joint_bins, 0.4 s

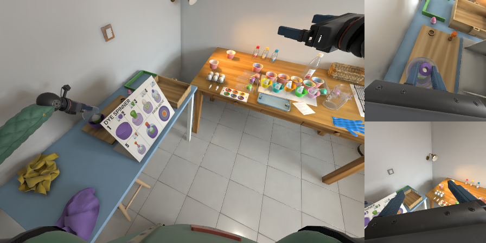R joints 16 83 0 142 40 -42 -131, 635 -341 641, 93 32 -16, 34 -93 14, 110. L joints 9 60 -14 101 -117 52 -4, 772 549 170, 61 -22 -76, -34 -94 0, 29. Torso joints 848. Base. Head 0 50. Camera 136 0 803, 64 0 -77, 0 -100 0

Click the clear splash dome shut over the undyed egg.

128 128 128 128 128 128 128 255 122 126 131 127 128 116 124 53 128 128 128 128 128 128
